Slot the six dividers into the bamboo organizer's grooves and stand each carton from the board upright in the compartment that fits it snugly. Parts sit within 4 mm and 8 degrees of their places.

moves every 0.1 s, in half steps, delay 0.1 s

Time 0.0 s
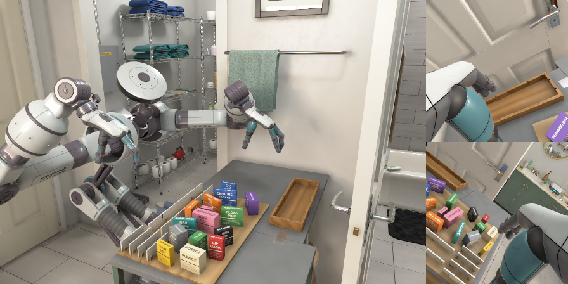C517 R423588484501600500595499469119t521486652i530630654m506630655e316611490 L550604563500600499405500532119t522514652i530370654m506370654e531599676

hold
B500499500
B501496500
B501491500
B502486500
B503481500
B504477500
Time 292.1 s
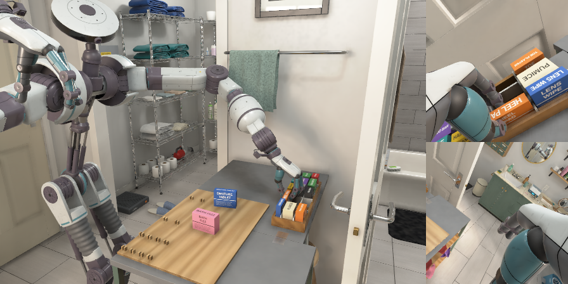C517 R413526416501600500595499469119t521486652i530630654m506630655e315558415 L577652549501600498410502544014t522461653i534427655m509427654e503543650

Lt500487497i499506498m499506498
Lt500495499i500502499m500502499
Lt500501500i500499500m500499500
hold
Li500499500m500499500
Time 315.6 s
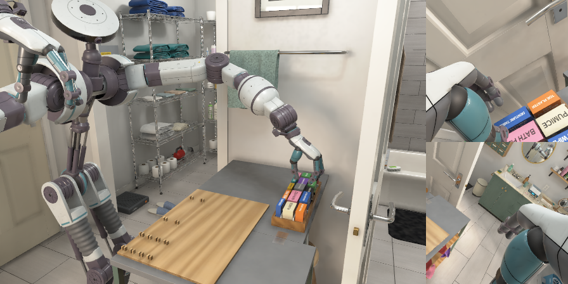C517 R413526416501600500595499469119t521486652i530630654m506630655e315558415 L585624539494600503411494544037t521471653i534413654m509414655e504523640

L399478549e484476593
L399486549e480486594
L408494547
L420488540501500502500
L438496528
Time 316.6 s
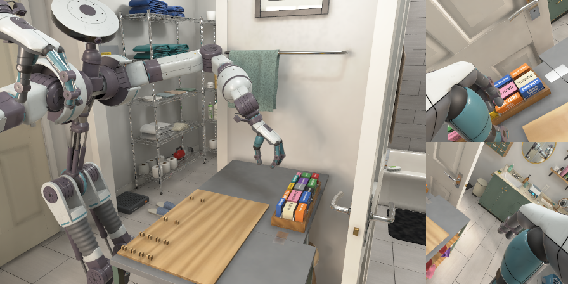C517 R413526416501600500595499469119t521486652i530630654m506630655e315558415 L554618554494600503411493544037t521471654i534413654m509414655e497518666

hold
hold
L498500499
hold
hold
L500498500
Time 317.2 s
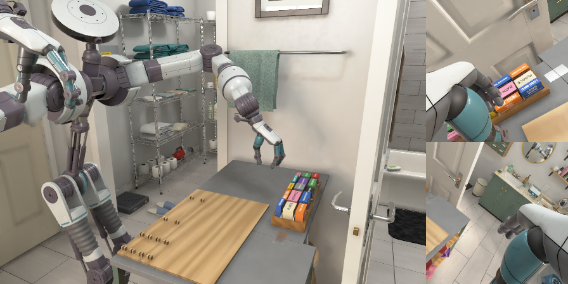C517 R413526416501600500595499469119t521486652i530630654m506630655e315558415 L554617554493600504411493544037t521471654i534413654m509414655e497517665

Le501494496
hold
hold
hold
hold
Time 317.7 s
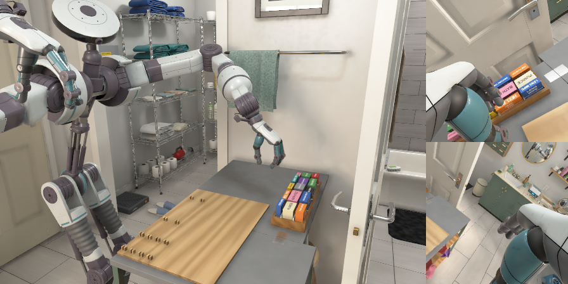C517 R413526416501600500595499469119t521486652i530630654m506630655e316558415 L554617554494600504411493544037t521471654i534413654m509414655e497517665

hold
hold
hold
hold
hold
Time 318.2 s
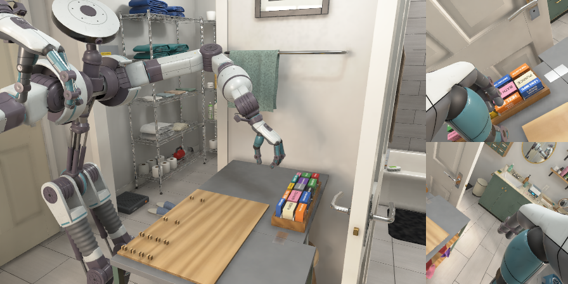C517 R413526416501600500595499469119t521486652i530630654m506630655e316558415 L554617554493600504411493544037t521471654i534413654m509414655e497517665

hold
hold
hold
hold
hold
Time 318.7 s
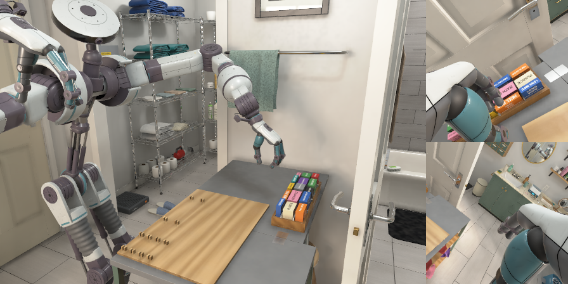C517 R413526416501600500595499469119t521486652i530630654m506630655e316558415 L554617554493600504411493544037t521471654i534413654m509414655e497517665

done
